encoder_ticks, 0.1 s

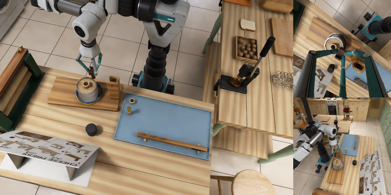R joints 113 67 -80 138 114 -105 -25, 403 -260 213, 0 -5 -100, -16 99 -5, 17, tips 0 -21 199, 8 9 197, -8 9 197. Torso joints 290. Base. Camera 934 81 1079, -48 -6 -88, -26 96 8
3333,2814,1136,3620,3340,854,1760,17,0,-21,199,8,9,197,-8,9,197,290,0,0,2048

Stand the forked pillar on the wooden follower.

3295,2838,1119,3589,3271,860,1684,2,0,-8,195,2,2,194,-2,1,194,290,0,0,2048
